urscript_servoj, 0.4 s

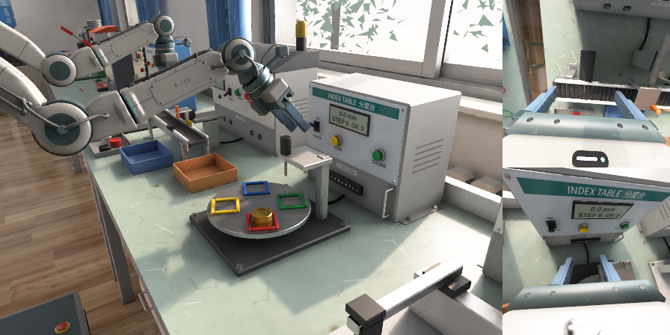R joints 38 13 70 -3 -71 -4, 801 -418 198, 58 -27 -77, -10 -96 27, 50. L joints 45 0 65 0 -110 0, 723 240 191, 0 0 -100, 0 -100 0, 110. Torso joints 833. Camera 306 -1078 466, 45 80 -41, 86 -50 -4
servoj([0.6585, 0.2203, 1.2190, -0.0606, -1.2313, -0.0669]) # right
rq_move(139) # right
servoj([0.7893, -0.0003, 1.1300, -0.0011, -1.9180, -0.0003]) # left
rq_move(0) # left
set_torso([0.833])

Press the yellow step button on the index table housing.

servoj([0.6473, 0.2440, 1.4833, 0.0459, -1.6985, -0.0888]) # right
rq_move(70) # right
servoj([0.7900, -0.0005, 1.1287, -0.0016, -1.9168, -0.0003]) # left
